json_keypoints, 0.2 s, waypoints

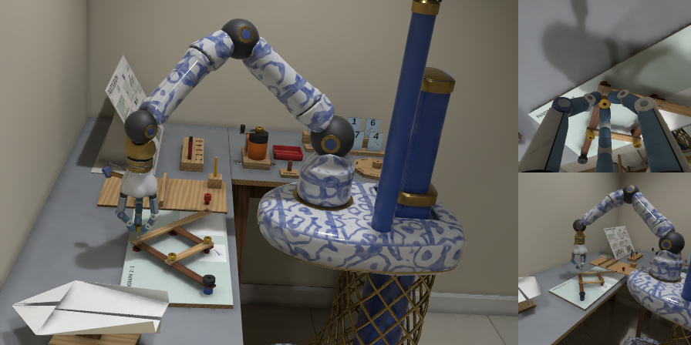R 528 129 81, 0 0 -100, -85 -52 0, 14, tips 0 -14 147, 13 7 146, -14 9 146. Base. Camera 420 1538 862, -11 -91 -40, -99 7 10
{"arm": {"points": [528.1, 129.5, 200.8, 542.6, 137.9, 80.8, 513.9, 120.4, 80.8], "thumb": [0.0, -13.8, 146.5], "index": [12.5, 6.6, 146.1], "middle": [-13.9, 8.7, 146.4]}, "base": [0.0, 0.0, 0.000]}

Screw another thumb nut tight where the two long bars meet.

{"arm": {"points": [528.1, 129.6, 193.6, 536.9, 134.5, 73.6, 519.8, 124.0, 73.6], "thumb": [-1.0, -5.3, 143.2], "index": [4.9, 1.9, 141.9], "middle": [-3.2, 1.5, 140.5]}, "base": [0.2, -0.1, 0.000]}
